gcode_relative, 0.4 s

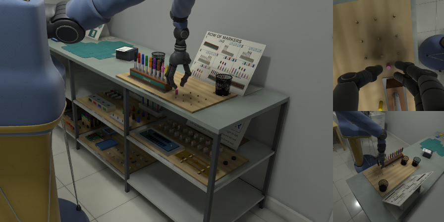R 289 -730 875, 0 0 -100, -41 91 0, 27, tips 0 -25 176, 15 24 178, -15 24 178. Base. Camera -1262 -479 1462, 90 -11 -43, -11 -99 4

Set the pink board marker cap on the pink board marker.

G91 G1 X0.5 Y-0.1 Z-25.7 A0.0 B0.0 C0.0 S26.8
